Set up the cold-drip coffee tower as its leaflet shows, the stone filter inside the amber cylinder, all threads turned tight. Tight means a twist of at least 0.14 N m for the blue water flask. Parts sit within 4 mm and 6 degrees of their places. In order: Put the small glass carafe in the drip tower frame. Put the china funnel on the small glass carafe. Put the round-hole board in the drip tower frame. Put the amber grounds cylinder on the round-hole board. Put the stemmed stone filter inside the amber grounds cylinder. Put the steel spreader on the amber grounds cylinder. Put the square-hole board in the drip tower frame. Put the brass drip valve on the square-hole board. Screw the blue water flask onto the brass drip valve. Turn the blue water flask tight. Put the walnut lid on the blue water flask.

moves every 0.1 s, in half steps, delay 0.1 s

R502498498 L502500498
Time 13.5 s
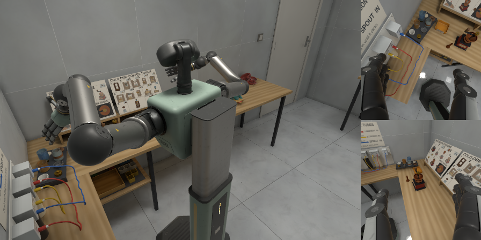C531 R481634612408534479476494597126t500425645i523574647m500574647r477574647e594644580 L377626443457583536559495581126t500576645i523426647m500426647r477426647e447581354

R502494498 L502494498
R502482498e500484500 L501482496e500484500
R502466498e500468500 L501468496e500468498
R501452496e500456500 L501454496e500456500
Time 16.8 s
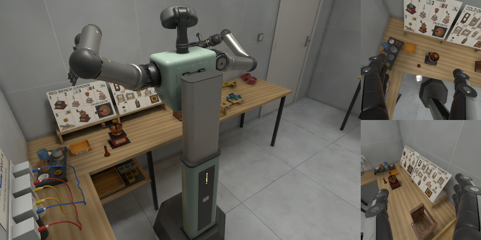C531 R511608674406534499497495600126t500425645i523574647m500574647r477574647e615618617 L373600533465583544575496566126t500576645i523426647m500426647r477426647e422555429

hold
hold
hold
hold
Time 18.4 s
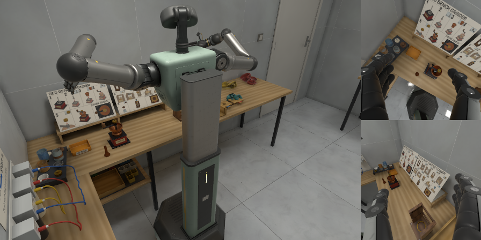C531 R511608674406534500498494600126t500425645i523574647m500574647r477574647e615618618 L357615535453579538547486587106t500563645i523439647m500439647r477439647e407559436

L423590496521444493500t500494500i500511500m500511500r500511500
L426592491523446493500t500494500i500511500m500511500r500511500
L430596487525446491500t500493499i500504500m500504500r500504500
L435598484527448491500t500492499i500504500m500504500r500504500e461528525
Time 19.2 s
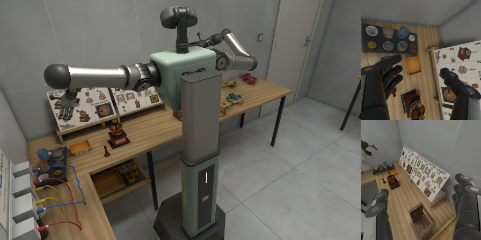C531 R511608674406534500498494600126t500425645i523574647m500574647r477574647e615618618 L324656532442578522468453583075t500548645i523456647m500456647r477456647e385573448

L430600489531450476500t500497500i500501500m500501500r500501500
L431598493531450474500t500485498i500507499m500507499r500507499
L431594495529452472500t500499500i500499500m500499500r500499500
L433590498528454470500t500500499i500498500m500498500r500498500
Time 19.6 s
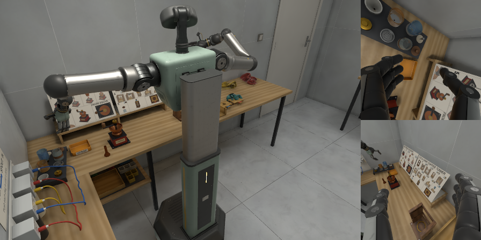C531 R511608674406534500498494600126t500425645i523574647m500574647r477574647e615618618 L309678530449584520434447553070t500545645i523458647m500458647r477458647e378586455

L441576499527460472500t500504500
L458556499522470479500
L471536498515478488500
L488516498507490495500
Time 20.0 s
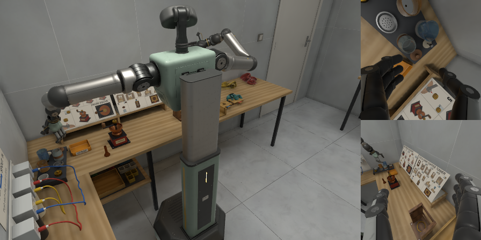C531 R511608674406534500498494600126t500425645i523574647m500574647r477574647e615618618 L297695530461589523413456521071t500545645i523457647m500457647r477457647e372600464

hold
L502496500500500500500
hold
L502498500
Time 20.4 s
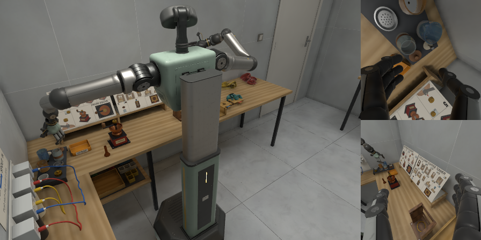C531 R511608674406534500498494600126t500425645i523574647m500574647r477574647e615618618 L295697530462589524411458515071t500545645i523457647m500457647r477457647e372602465

hold
hold
hold
L504496498
hold
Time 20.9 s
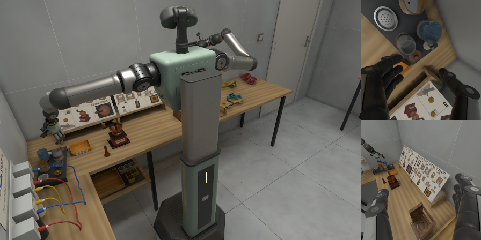C531 R511608674406534500498494600126t500425645i523574647m500574647r477574647e615618618 L295697530462589524411458515071t500545645i523457647m500457647r477457647e372602465

hold
hold
L501518494
L503540490500498500500
L504558485500496500500
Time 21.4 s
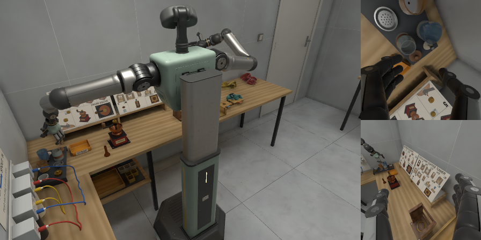C531 R511608674406534500498494600126t500425645i523574647m500574647r477574647e615618618 L295699529462589524411458515071t500545645i523457647m500457647r477457647e372603465

L502564484500496502500
L504562487
L503550494
L504548498500498500500
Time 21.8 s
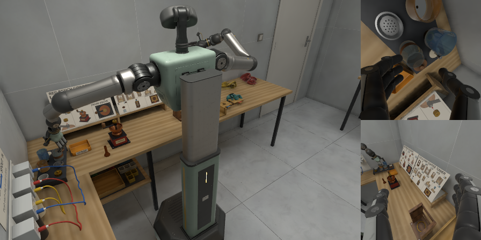C531 R511608674406534500498494600126t500425645i523574647m500574647r477574647e615618618 L295712527461589523411457513071t500545645i523457647m500457647r477457647e372608467

L502544498t500498500i500502500m500502500r500502500
L502540498t500495500i500505500m500505500r500505500
L502532500t500491500i500509500m500509500r500509500
L502516498t500489500i500511500m500511500r500511500
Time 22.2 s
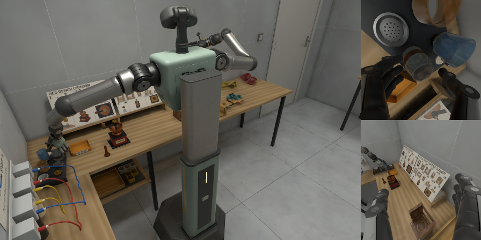C531 R511608674406534500498494600126t500425645i523574647m500574647r477574647e615618618 L295722527461589523410458513068t500544645i523458647m500458647r477458647e372615471

Lt500488500i500512500m500512500r500512500
Lt500499500i500499500m500501500r500499500
Lt500495499i500499499m500503499r500499499
Lt500491498i500500499m500507498r500500499
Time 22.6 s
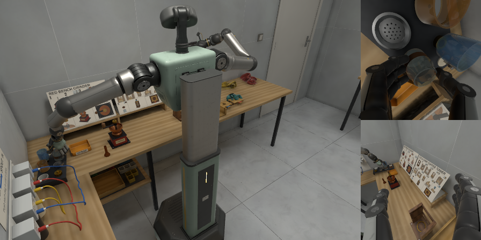C531 R511608674406534500498494600126t500425645i523574647m500574647r477574647e615618618 L295724526461589523410458513056t500537645i523469647m500463647r477469647e372616472

Lt500489497i500503499r500503499
Lt500487497i500506499m500512498r500506499
Lt500489498
L504496499t500489499i500506500m500515499r500505500
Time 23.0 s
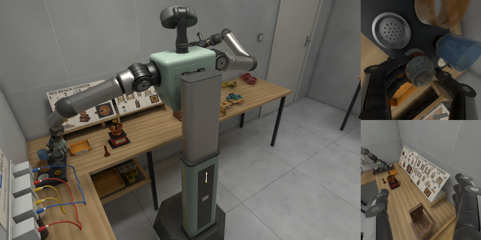C531 R511608674406534500498494600126t500425645i523574647m500574647r477574647e615618618 L295724526461589523410457512054t500534644i523469646m500462646r477469646e372616472

L510480503m500516498
L523460509
L555452521t500488498
L590458529
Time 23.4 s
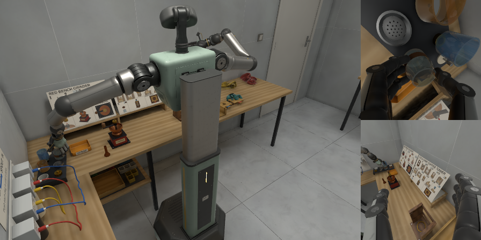C531 R511608674406534500498494600126t500425645i523574647m500574647r477574647e615618618 L297721527461589523410457513053t500534645i523470646m500463647r477472646e372613469

L613468518
L621478501
L622490478
L620498460
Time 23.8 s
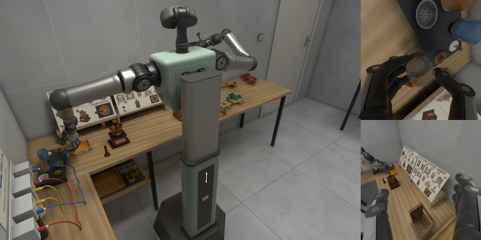C531 R511608674406534500498494600126t500425645i523574647m500574647r477574647e615618618 L319714531460589523411457513053t500534645i523471646m500463647r477472646e373601462

L617502455
L619502455
L620502459e510474487
L620502460
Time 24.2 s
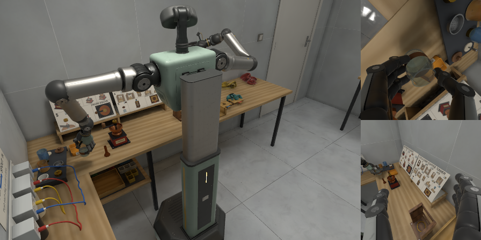C531 R511608674406534500498494600126t500425645i523574647m500574647r477574647e615618618 L345714522461589523411457513053t500534645i523471646m500463647r477472646e376590457

L611498466500498500500
L603500467
L580498476
L552498483
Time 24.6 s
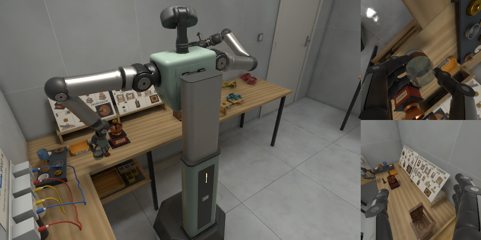C531 R511608674406534500498494600126t500425645i523574647m500574647r477574647e615618618 L369715515460589522410457512053t500534645i523471646m500463647r477472646e377587456

L525500491
hold
hold
L500498500
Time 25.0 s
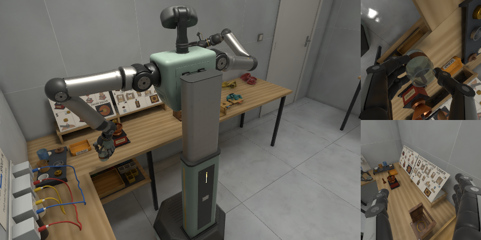C531 R511608674406534500498494600126t500425645i523574647m500574647r477574647e615618618 L376715512460589522410457512053t500534645i523471646m500463647r477472646e377588456

hold
B500496498
B501490495
B501482492
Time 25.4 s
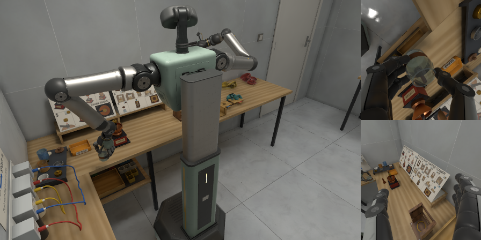C531 R512608674406534500498494600126t500425645i523574647m500574647r477574647e616618618 L376715513461589522410457512053t500534645i523471646m500463647r477472646e377588456

B501475488
B501468485
B501462482
B501455478
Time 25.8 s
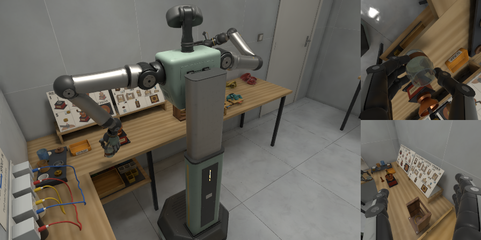C531 R525608680406534503501494600126t500425645i523574647m500574647r477574647e627618620 L384715523461589524411457516053t500534645i523471646m500463647r477472646e383588466

B501451476
B502445474
B502441472
B501437470
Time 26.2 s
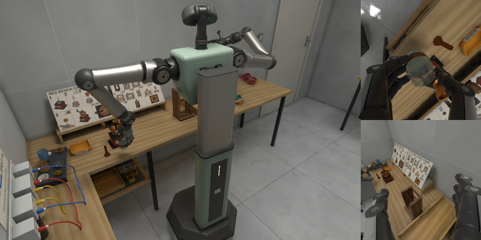C531 R554607690407534510508494599126t500425645i523574647m500574647r477574647e652618623 L403715544463589526412457522053t500534645i523471646m500463647r477472646e398588487

B501434468
B501432467
B501430466
B501430466
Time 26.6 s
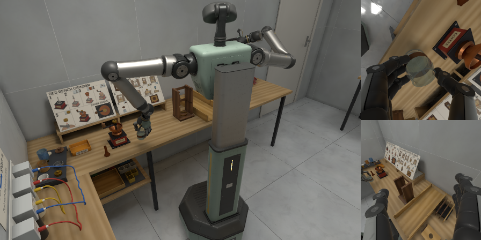C531 R595608700408534519518494598126t500425645i523574647m500574647r477574647e686618624 L430715569466589530415457530053t500534645i523471646m500463647r477472646e419588513

B502430466
B502428466
B501432468
B501433468
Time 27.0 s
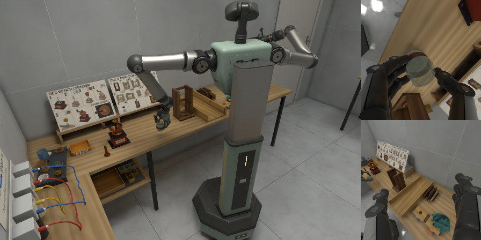C531 R639608707410534528528494596126t500425645i523574647m500574647r477574647e721618622 L461715594469589533418457539053t500534645i523471646m500463647r477472646e445588539

B501437469
B501439471
B501445474
B502450476
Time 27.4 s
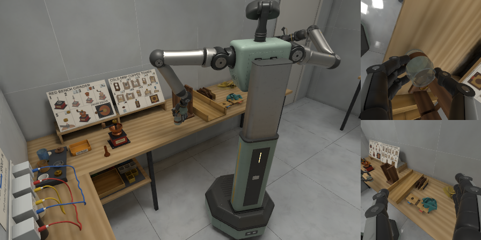C531 R680608709413534536537494593126t500425645i523574647m500574647r477574647e754618617 L493715613472589536422457546053t500534645i523471646m500463647r477472646e471588560

B502455478
B501460481
B501467484
B501474487
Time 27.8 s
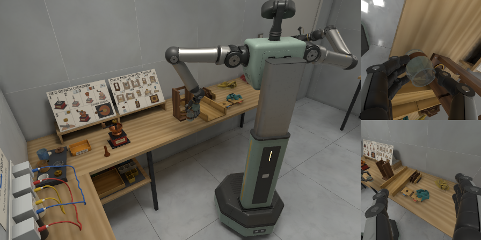C531 R709608708416534542543494590126t500425645i523574647m500574647r477574647e776618611 L515715625474589537426457551053t500534645i523471646m500463647r477472646e491588573

B501481490
B500488494
B500495498
hold
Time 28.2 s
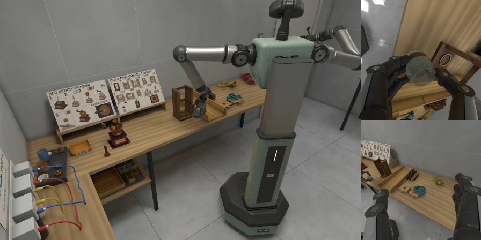C531 R723608707417534545546494589126t500425645i523574647m500574647r477574647e786618608 L526715629476589538427457554053t500534645i523471646m500463647r477472646e499588579

hold
hold
hold
hold
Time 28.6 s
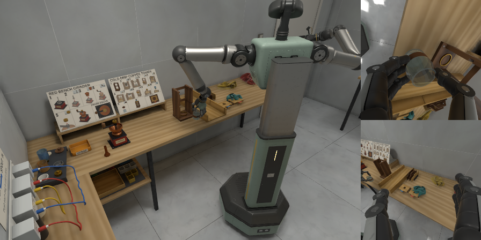C531 R722608707417534545546494589126t500425645i523574647m500574647r477574647e787618608 L526715629476589538427457554053t500534645i523471646m500463647r477472646e500588579

hold
hold
hold
L492510517
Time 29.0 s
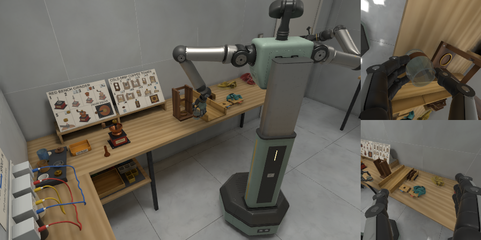C531 R722608707417534545546494589126t500425645i523574647m500574647r477574647e787618608 L526715629476589538427457554053t500534645i523471646m500463647r477472646e500588579

L482524537
L477534555
L472540564t500489498i500505498r500504499
L477532553
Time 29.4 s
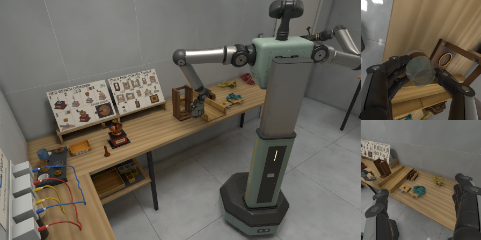C531 R722608707417534545546494589126t500425645i523574647m500574647r477574647e787618608 L522721639476589538427457553053t500534645i523471646m500463647r477472646e499594580

L482522535
L492510513502500500500
L498500502
hold
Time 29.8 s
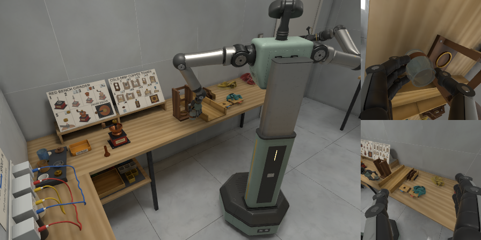C531 R722608707417534545546494589126t500425645i523574647m500574647r477574647e787618608 L519725646476589539427457553053t500534645i523471646m500463647r477472646e500600583

L500498498500500500500
hold
L498500502
L488500516498500498500
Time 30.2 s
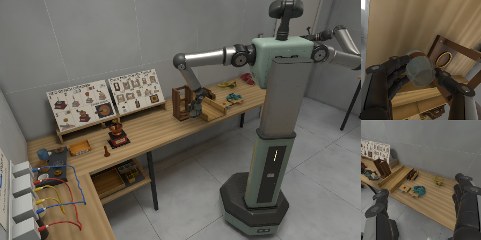C531 R722608707417534545546494589126t500425645i523574647m500574647r477574647e787618608 L519725646476589539427457553053t500534645i523471645m500463647r477472646e500600583

L474502534496500497500
L460504551496500497500
L452506563496500497500
L450504565496500497500
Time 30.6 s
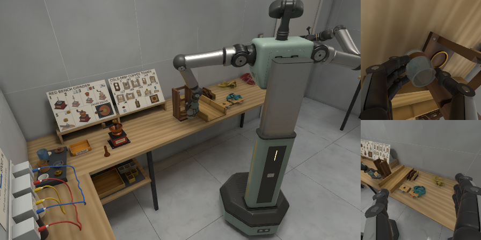C531 R722608707417534545546494589126t500425645i523574647m500574647r477574647e787618608 L513726654478591536426460554053t500534645i523471645m500463647r477472646e500603584

L454502562496500497500
L457500558
L462500553
L469504544
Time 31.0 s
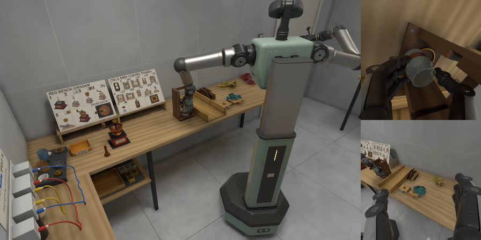C531 R722608707417534545546494589126t500425645i523574647m500574647r477574647e787618608 L503727668480592534425464555053t500534645i523471645m500463647r477472646e500609589

L476508533
L488512518
L497514504
Li500503500
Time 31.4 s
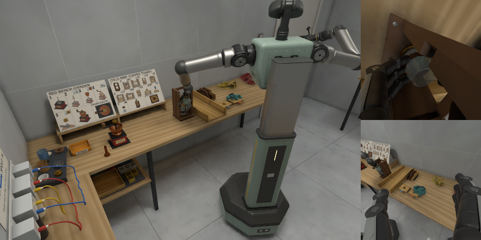C531 R722608707417534545546494589126t500425645i523574647m500574647r477574647e787618608 L498729674480592534425463555053t500534645i523471645m500463647r477472646e502614592

hold
L500500498
hold
Lt500492499m500511498r500503499
L500502498t500497500i500501500m500504500r500501500
Lt500501500i500499500m500499500r500499500
hold
Li500498500m500499500r500499500
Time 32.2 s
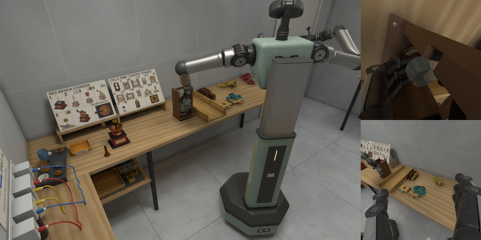C531 R722608707417534545546494589126t500425645i523574647m500574647r477574647e787618608 L499730674480592534425463555056t500535645i523471646m500462647r477471646e502615593

Lt500501500m500499500r500498500
Lt500503500i500496500m500497500r500496500
Lt500507500i500490501m500493500r500490501
Lt500511500i500488501m500491500r500487501
Lt500508500i500490500m500494499
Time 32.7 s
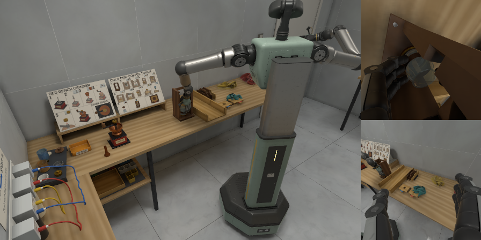C531 R722608707417534545546494589126t500425645i523574647m500574647r477574647e787618608 L498730674480592534425463555062t500538645i523466646m500459647r477467646e502615593

Li500494500m500498499
L500496500
L500478498m500502500
L503460494m500502500
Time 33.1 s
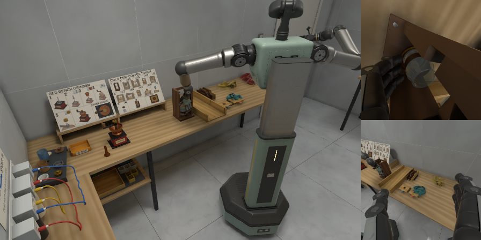C531 R722608707417534545546494589126t500425645i523574647m500574647r477574647e787618608 L498730674480592534425463555074t500545645i523457647m500454646r477457647e502615593

L519458471m500502500
L536466447r500499500
L549478427
L550484421500498498500t500498500i500502500m500502500r500501500
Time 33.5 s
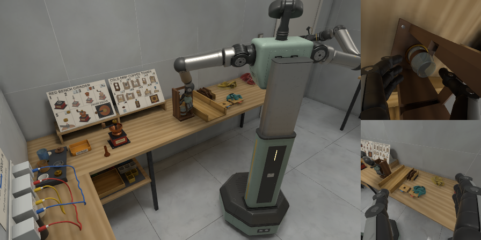C531 R722608707417534545546494589126t500425645i523574647m500574647r477574647e787618608 L502723669480592534425463555073t500546645i523456647m500455646r477457647e500607588

L540474420499486494500i500501500m500501500
L523456425501472490500t500494500i500503500m500503500r500503500
L494436440504452483500t500497500m500503500
L468420454503436477500t500495500i500506500m500506500r500505500
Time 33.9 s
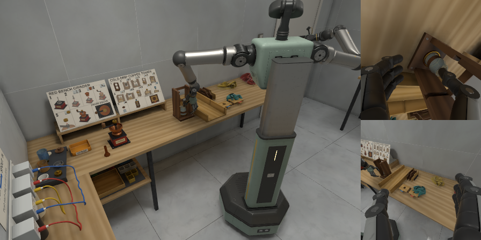C531 R722608707417534545546494589126t500425645i523574647m500574647r477574647e787618608 L511716652480593532418466547070t500544645i523457647m500457646r477458647e499595582

L455410461503426475500t500495500m500509500r500505500e513420458
L453410464503426475500t500494500i500506500m500506500r500506500e518426451
L449406460505424475500t500492500i500507500m500507500r500508500
L450406458503424475500t500490500i500510500m500506500r500510500
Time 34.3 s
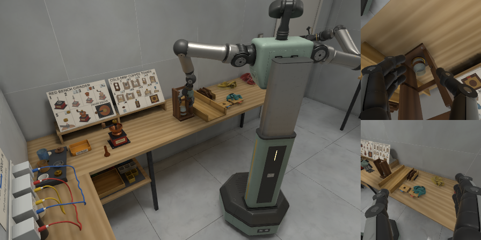C531 R722608707417534545546494589126t500425645i523574647m500574647r477574647e787618608 L503698643481595525402481498057t500539645i523463647m500464646r477463647e502577573

L453408460503426475500t500488500i500511500m500508500r500511500
L453410462503426475500t500488500i500512500m500510500r500511500
L455416465501430478500t500489500i500511500m500511500r500506500
L458422469501436480500t500495500i500505500m500511500r500506500
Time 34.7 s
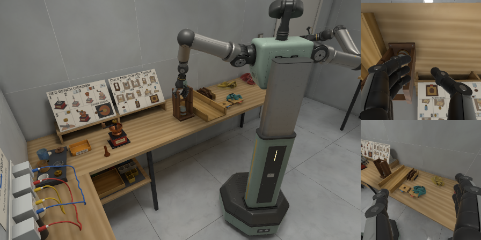C531 R722608707417534545546494589126t500425645i523574647m500574647r477574647e787618608 L492678634487597519416500445038t500527645i523474647m500472647r477474647e509562562

L469442476502452484500t500495500i500506500m500505500r500506500
L480460482500466488500t500498500i500501500r500503500
L491480491499484494500t500495498i500503499m500501499r500502499
Lt500499500i500502500m500501500r500502500
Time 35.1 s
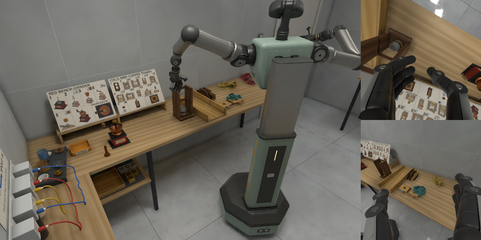C531 R722608707417534545546494589126t500425645i523574647m500574647r477574647e787618608 L486665629494598516443510418022t500521645i523482647m500481647r477481647e513557557

Lt500497500i500502500m500501500r500502500
Lt500494498i500503499m500503499r500504499
Lt500489496i500506498m500506498r500507498
Lt500501500i500501500m500499500r500501500
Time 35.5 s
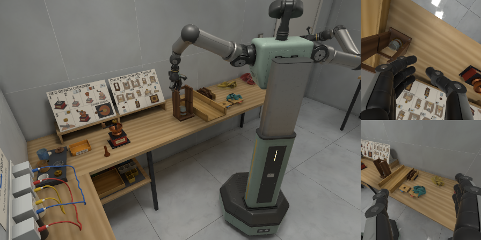C531 R722608707417534545546494589126t500425645i523574647m500574647r477574647e787618608 L485664629494599515445509417018t500518644i523484646m500482646r477483647e513557557

Lt500504502i500498501m500499501r500498501 B500501500
Lr500497501 B499506501
B497512503
B495518504
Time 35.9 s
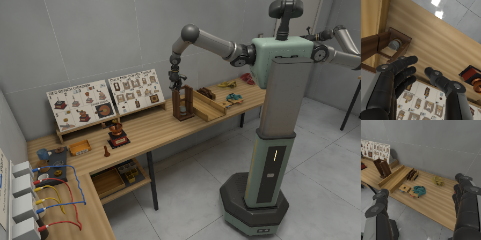C531 R722608707417534545545494589126t500425645i523574647m500574647r477574647e786618608 L485664628494599515445509417017t500517644i523484646m500483646r477484647e512557556

B494524505
B493531506
B492537508
B491541509
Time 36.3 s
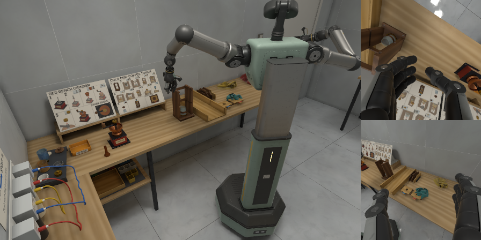C531 R710608705417534543544494590126t500425645i523574647m500574647r477574647e775618607 L474664623493599515446509416018t500518645i523484647m500483646r477484647e503557551

B489546510
B488550510
B487555511
B486559513
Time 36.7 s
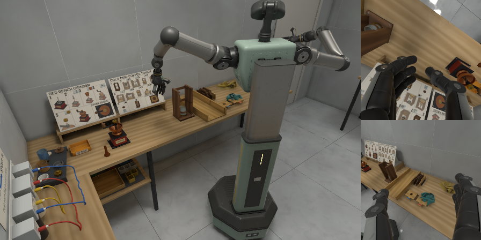C531 R686608701415534541542494591126t500425645i523574647m500574647r477574647e755618605 L453664612493599515448509415018t500518645i523484647m500483646r477484647e484557541

B485562514
B484566514
B484567514
B483569515
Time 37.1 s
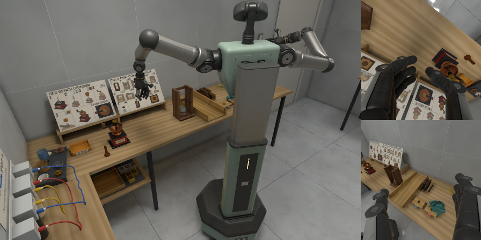C531 R655608694414534537538494592126t500425645i523574647m500574647r477574647e727618600 L425664596492599515452509413018t500518645i523484647m500483646r477484647e459557526

B483571515
B483570515
B483570515
B482571515
